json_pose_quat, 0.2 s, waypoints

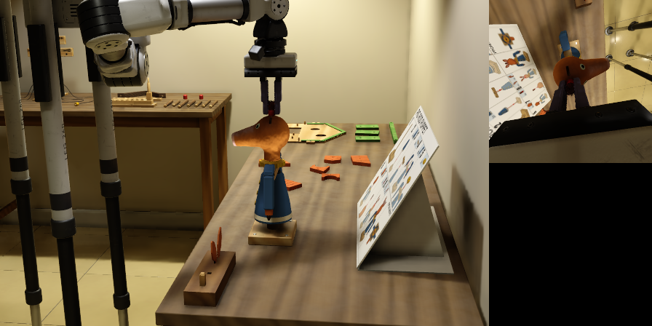R 617 -115 301, 0 0 -100, -100 -2 0, 15. Base. Camera 845 -1643 594, -18 95 -26, 98 18 -2
{"arm": {"position": [0.617, -0.115, 0.301], "rotation": [0.003, -0.714, 0.700, 0.000], "gripper": 0.015}, "base": [0.000, 0.000, 0.000]}

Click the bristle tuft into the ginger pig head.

{"arm": {"position": [0.617, -0.115, 0.296], "rotation": [-0.002, -0.711, 0.703, -0.002], "gripper": 0.029}}
